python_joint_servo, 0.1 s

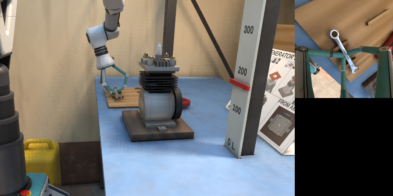R joints 101 -10 -120 88 -101 70 -25, 461 148 761, 33 -13 -94, 56 -77 30, 8, tips 0 -6 165, 15 9 168, -7 3 167. Torso joints 313. Camera 443 -1052 1121, 13 95 -29, 99 -12 5
arm.servo_j([1.757, -0.176, -2.097, 1.537, -1.760, 1.218, -0.434])
arm.gripper.move(0.008)
arm.move_thumb(0.000, -0.006, 0.165)
arm.move_index(0.015, 0.009, 0.168)
arm.move_middle(-0.007, 0.003, 0.167)
torso.move(0.313)

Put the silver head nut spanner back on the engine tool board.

arm.gripper.move(0.025)
arm.move_thumb(0.000, -0.020, 0.167)
arm.move_index(0.016, 0.009, 0.168)
arm.move_middle(-0.017, 0.010, 0.167)
